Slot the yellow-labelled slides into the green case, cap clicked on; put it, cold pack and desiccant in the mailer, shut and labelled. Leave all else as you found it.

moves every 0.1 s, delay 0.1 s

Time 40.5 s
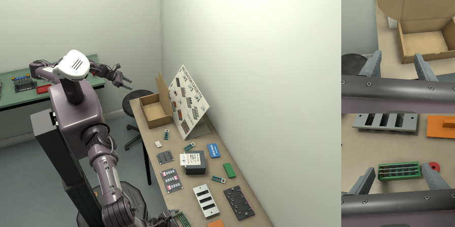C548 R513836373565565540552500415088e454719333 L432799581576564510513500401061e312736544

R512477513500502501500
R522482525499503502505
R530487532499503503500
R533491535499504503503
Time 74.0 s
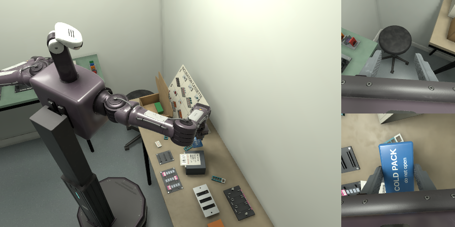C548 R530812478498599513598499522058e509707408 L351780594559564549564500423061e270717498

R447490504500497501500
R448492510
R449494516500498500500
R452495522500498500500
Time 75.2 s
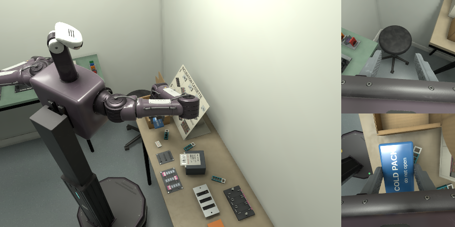C548 R475809512496599513595499530058e516708448 L351781594559564549564500423061e270718498

R478504547
R480505544501499500500
R482504539501499500500
R486502530501499500500
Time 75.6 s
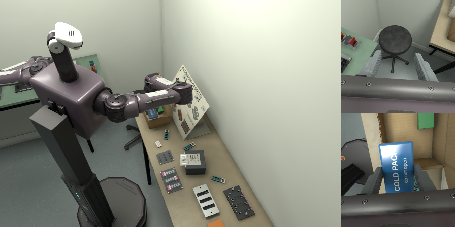C548 R466811533496599512595500532058e509711471 L351781594559564549564499423061e270718498

R491502519
R496500509
hold
hold
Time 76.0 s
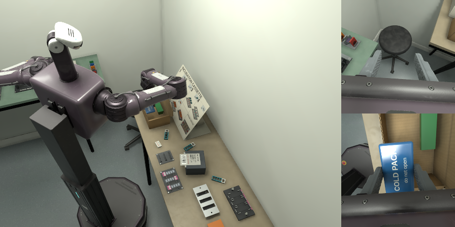C548 R461812543496599513594499533058e504713480 L351781594559564549564499423061e270718498

hold
hold
hold
R501500498
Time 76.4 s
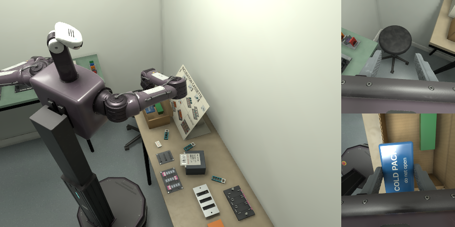C548 R462812543496599513594499533058e504713480 L351781594559564549564499423061e270718498

hold
hold
R501499498
hold
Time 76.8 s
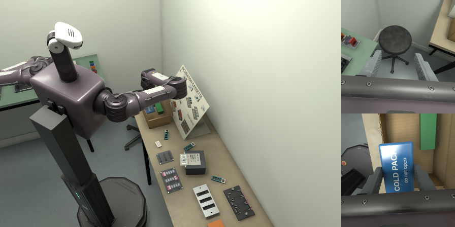C548 R462813543496599513594499533058e504713480 L351781594559564549564500423061e270718498

hold
R508506502500499500500
R515515505
R517526505e496509504
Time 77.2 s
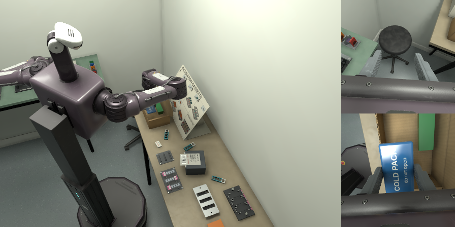C548 R464815544496599513594499534058e504713479 L351781594559564549564499423061e270718498

R514535504
R508539502
R503538499
R500533498
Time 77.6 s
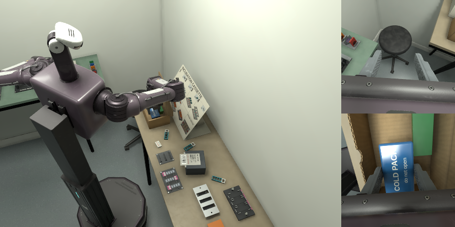C548 R469828546496599513594500534058e502719482 L351781594559564549564500423061e270718498

R500526498
R500518499
R501513499500500501511
R500507498
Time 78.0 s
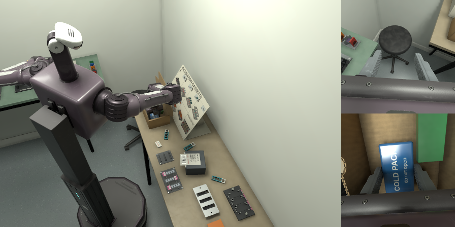C548 R469841546496599513594500534058e498726483 L351781594559564549564499423061e270718498

hold
hold
hold
hold
R501488499
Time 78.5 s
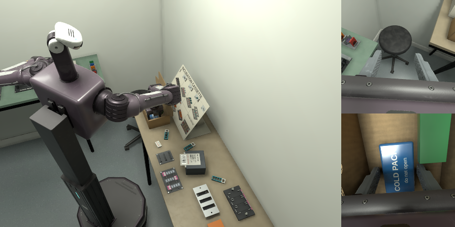C548 R469842546495599513594500534069e498727484 L351781594559564549564499423061e270718498

R501476499
R500465499
R500459498
R500456498
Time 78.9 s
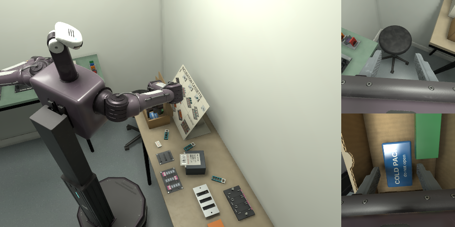C548 R469833546495599513594500534069e501723482 L351781594559564549564499423061e270718498

R501459494500500500494
R504471479500499500500
R507484462500497500493e517486472
R508496451500497500500
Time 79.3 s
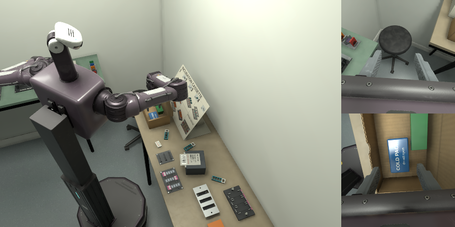C548 R469817542495599513594500534069e506714476 L351781594559564549564499423061e270718498

R509503448500497500493
R509510448500496500500
R508514450500496500495
R508518451499496500500
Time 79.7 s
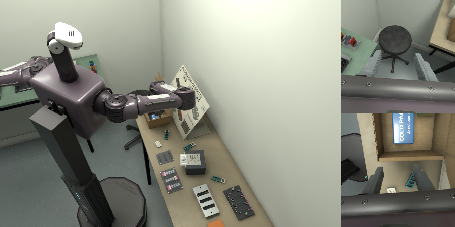C548 R473817521495599513592499539055e514712458 L351780594559564549564500423061e270718498

R508521453500496500500
R507522456500497500500
R506521460500497500497
R505516470
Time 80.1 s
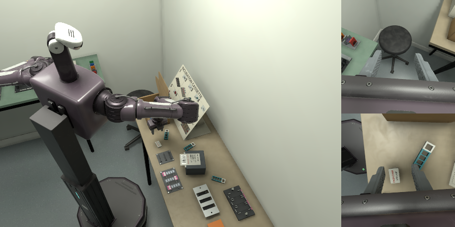C548 R476826501494599513590499544050e515714441 L351781594559564549564499423061e270718498

R503510479500499500500
R501505490e499504489
Re499504496
hold
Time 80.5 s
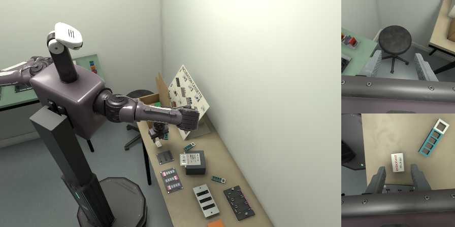C548 R478831491494599513589499546047e515715433 L351780594559564549564500423061e270718498

hold
R500507499500499500497
R499516500500499501495
R499521499
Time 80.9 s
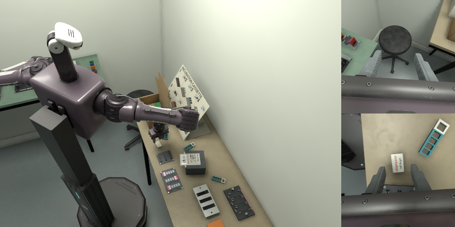C548 R478832491494599512589499546047e515716434 L351780594559564549564500423061e270718498

R500521499
R500518499501500500495
R499513499501500500495
R499506499
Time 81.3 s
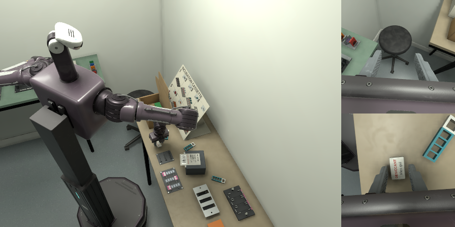C548 R478842492493599512588500547039e514720438 L351780594559564549564500423061e270718498

R500501499
hold
R500499499500500500495
hold
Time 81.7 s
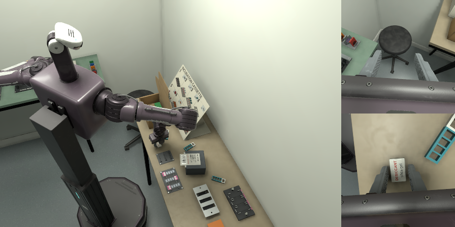C548 R477843491493599513588500547037e514721438 L351780594559564549564500423061e270718498

R500500499500500500495
R500500499
R500500499500500500495
hold
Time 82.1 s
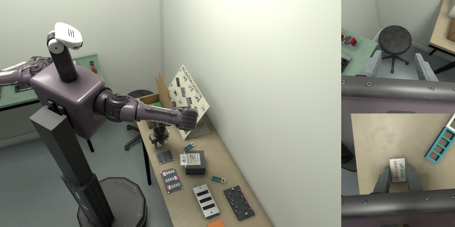C548 R477843491493599513588500547028e514721439 L351780594559564549564500423061e270718498

R500500499500500500495
R500500499500500500504
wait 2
R500488499
R499475500
R497464508500501500500
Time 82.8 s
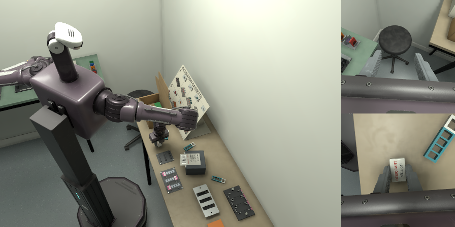C548 R477840492493599513588500547027e514720438 L351781594559564549564500423061e270718498

R494459517500502500500
R490461528500503500500e502488519
R487466537500503500500
R485470543499503499500
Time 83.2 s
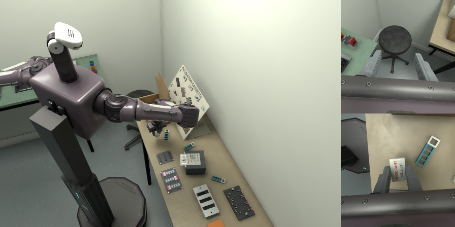C548 R474823501493599513590500544027e515715438 L351780594559564549564500423061e270717498

R484474545499503500500
R483479546500503500500
R482485547501503500500
R482491548501503500500
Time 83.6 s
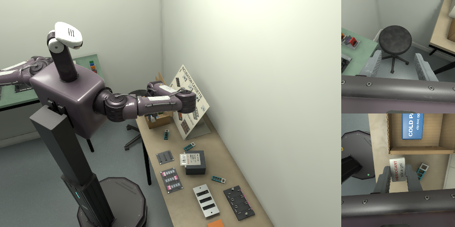C548 R467813521494599512592500540027e514713457 L351781594559564549564500423061e270717498

R481497549500503500500
R481500550500502500500
R481501549501502500500e473502544
R482502547501503500500
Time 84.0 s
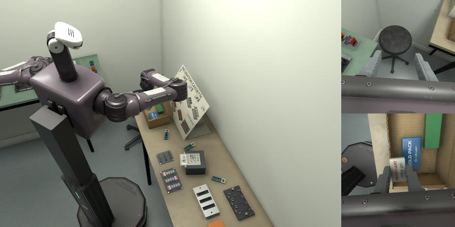C548 R459812544495599512593500536027e505715478 L351781594559564549564500423061e270717498

R484501542
R487501531500501500500
R492500521501501500500
R497499509
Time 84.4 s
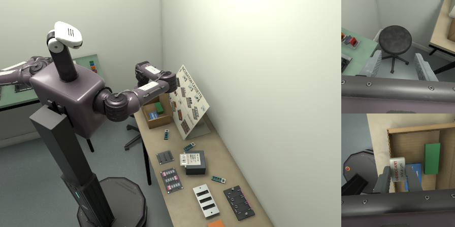C548 R452813561495599512594500534027e493716493 L351781594559564549564499423061e270717498

R500499501
hold
hold
R508506502
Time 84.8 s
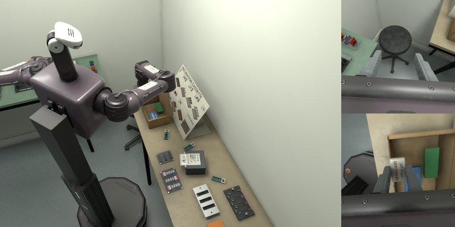C548 R452813563495599513594500533027e491716495 L351780594559564549564500423061e270717498

R516515505
R517526504
R515535503500500499500
R509539501500500499500
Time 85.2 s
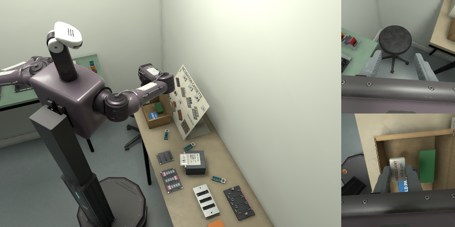C548 R458822565495599513594500533027e490719495 L351781594559564549564499423061e270717498

R503538499
R500533498
R500526498
R500519499
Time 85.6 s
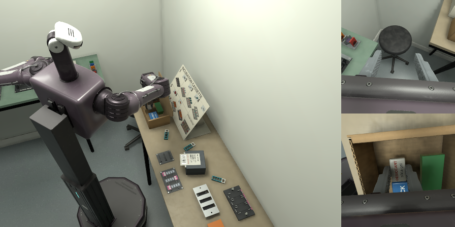C548 R459838565496599513594500533027e484728497 L351781594559564549564499423061e270717498

R501513498500500500511
R500506498
hold
hold
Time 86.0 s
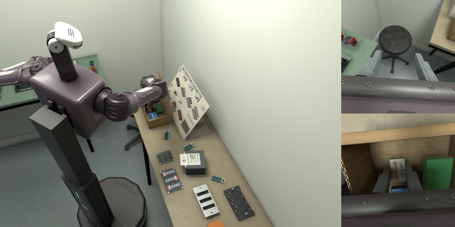C548 R459842565496599513594500533027e481731497 L351781594559564549564500423061e270717498

hold
hold
hold
hold
R501487499 L504499497500503502497
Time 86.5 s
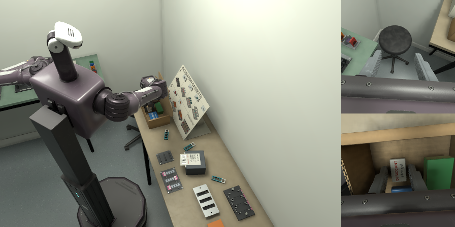C548 R459843565496599512594500533038e481732497 L351781594559564549564499423061e270717498

R501474499 L509500496500507503500
R501464499 L513501495500511505500
R500459498 L516502494500514506500
R500455498501500501500 L517502493499516507497e502494529
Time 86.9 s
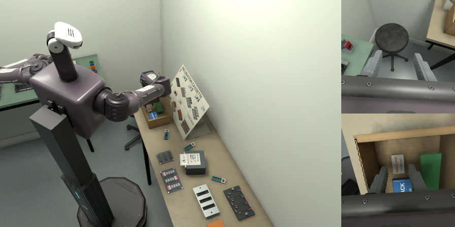C548 R459831565496599513594499533038e486726496 L355781593561568541554503416058e270716503

R500456494502499501500 L517501493499516507495
R499461481505496503500 L518501493499516507500
R497467466509493505500 L518502492499516507500
R496472456511491507500 L518501492500516507500
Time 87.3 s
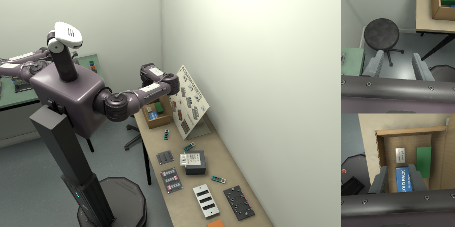C548 R458813560492598518593500537038e496717490 L363783591562575525531506405053e271713515

R496475453512490508503e535489442 L517501492500516507497
R495476452513489508500 L516501493500516507500
R493477453513489508500 L515501495500516507500
R493477455512490508500 L515502494499516507500
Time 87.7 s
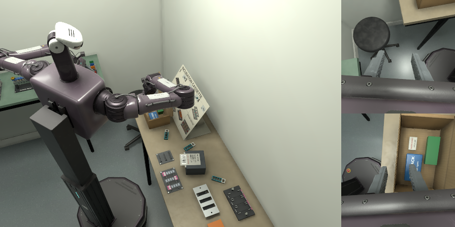C548 R457803543480592533587501549040e512712463 L369783588559580512509508401050e276709529

R494479459511491507500 L516502494499516507496
R496484468509493505500 L516502494500516507500
R497489478506495504500 L515502494500516508500
R499495489 L515502494499516508500
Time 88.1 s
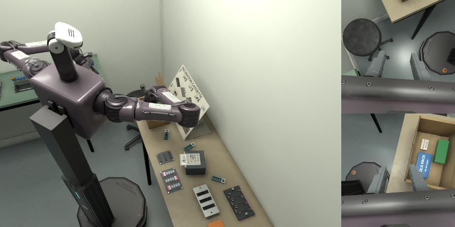C548 R454793525466583545579500561041e516710435 L377784586549587496481506402046e284705542

L515502495499515507497
R500500499500500500500 L514502496500515506500e529487525
L512501495500514506500e526488522
L509500495500510505500
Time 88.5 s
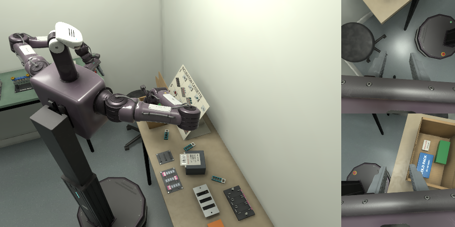C548 R454793523464582545578500562041e515710431 L383786584538591485458502409043e295700554

L506500495500506503500
L502499498500503501500
hold
hold
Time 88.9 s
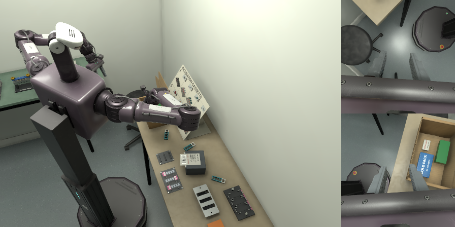C548 R454793523464582545578500562041e515710430 L386786583532593482450500413043e301698559

hold
hold
hold
B500501497
B500506489
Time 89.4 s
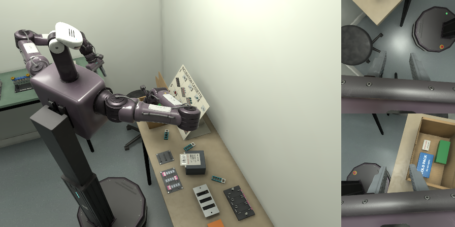C548 R454793523464582545579500562041e515710430 L386786583533593482451500413043e301698559

B500512477
B500518464
B501524453
B502529444
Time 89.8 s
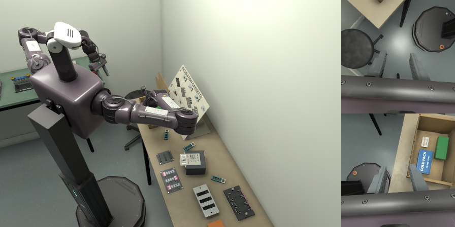C548 R455793520467582548582500557041e509710424 L391786585531593480445500417043e305698566

L498500500 B502532437
B502534431
B502536427
B502538424
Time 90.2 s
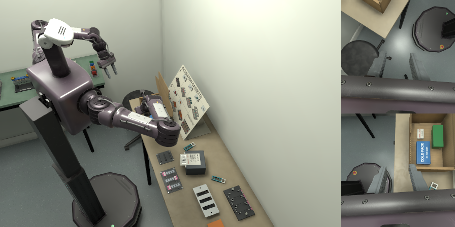C548 R455793514477582553592500540041e491710409 L404786590527593474430500428043e316698587

B502538424
B503537427
B503534432
R500500500 B502531438
